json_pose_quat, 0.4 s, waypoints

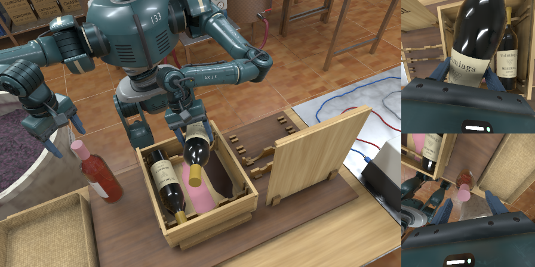R 390 -289 345, 2 0 -100, 64 -77 1, 76. L 454 41 231, 35 13 -93, -29 -93 -24, 74. Base. Camera 950 -92 876, -61 18 -77, 39 92 -9
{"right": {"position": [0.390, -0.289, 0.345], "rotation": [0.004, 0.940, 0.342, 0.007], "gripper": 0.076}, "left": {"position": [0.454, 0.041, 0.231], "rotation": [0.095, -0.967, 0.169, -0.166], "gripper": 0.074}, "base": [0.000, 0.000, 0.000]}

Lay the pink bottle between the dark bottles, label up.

{"right": {"position": [0.389, -0.289, 0.345]}, "left": {"position": [0.447, 0.066, 0.197], "rotation": [0.251, -0.965, 0.050, -0.047], "gripper": 0.064}}
